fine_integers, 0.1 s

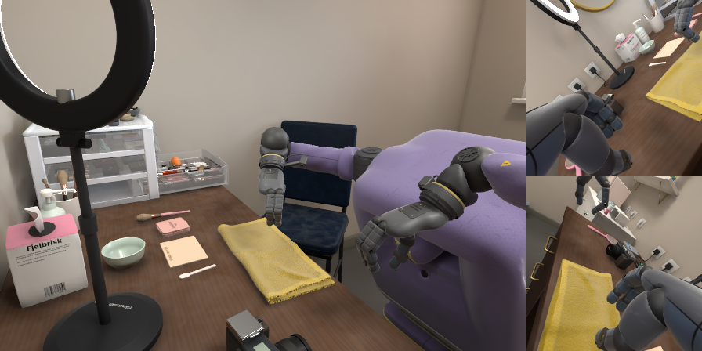R 538 -200 93, 8 11 -99, 58 81 13, 35, tips 17 15 105, 26 66 106, 7 66 106. L 502 92 127, 17 -5 -98, -95 26 -18, 29, tips 17 -18 106, 26 -62 106, 7 -62 106. Camera 894 402 420, -45 -84 -30, -88 47 1
53822,-19959,9279,9468,29431,1954,3544,1655,1472,10539,2632,6575,10629,718,6576,10629,50178,9174,12657,-18405,24074,-2166,2890,1682,-1790,10560,2632,-6240,10642,718,-6240,10642

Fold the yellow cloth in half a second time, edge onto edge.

54305,-16828,9029,7309,30267,1419,3606,1670,1400,10539,2632,6582,10625,718,6582,10625,49713,11511,13216,-18301,24379,-1813,2881,1689,-1800,10561,2632,-6236,10646,718,-6235,10646
